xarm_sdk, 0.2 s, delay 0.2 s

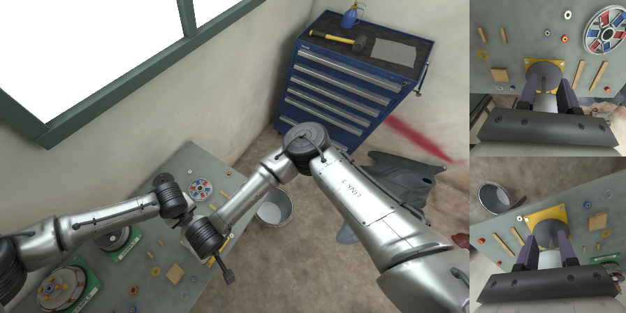R 325 5 139, -1 0 -100, -38 92 1, 35. L 454 58 143, 2 1 -100, 38 -93 0, 36. Base. Head -24 59. Camera 222 -28 825, 47 -21 -85, -41 -91 0
right.set_servo_cartesian([325.3, 4.9, 138.9, 179.5, -0.7, -157.6])
right.set_gripper_position(319)
left.set_servo_cartesian([454.3, 58.0, 143.3, 180.0, -1.0, 22.2])
left.set_gripper_position(323)
base.move(0.0, 0.0, 0.0)
head.move(-24.0, 58.7)

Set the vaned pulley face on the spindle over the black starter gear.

right.set_servo_cartesian([329.6, 5.0, 134.8, 180.3, 0.7, -158.1])
right.set_gripper_position(318)
left.set_servo_cartesian([450.2, 55.5, 135.3, 179.6, -0.6, 22.2])
left.set_gripper_position(322)
base.move(-0.1, -0.1, 0.0)
